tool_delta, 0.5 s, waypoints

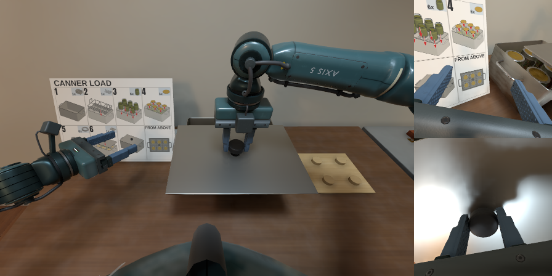R 71 304 298, -1 100 -2, 100 1 1, 39. L -239 336 345, 55 26 79, 82 0 -57, 88. Base. Head 0 43. Camera 520, 0 68 73, 100 0 0

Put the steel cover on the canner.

R625499496501501502481 L500500500 B500500500 E501500
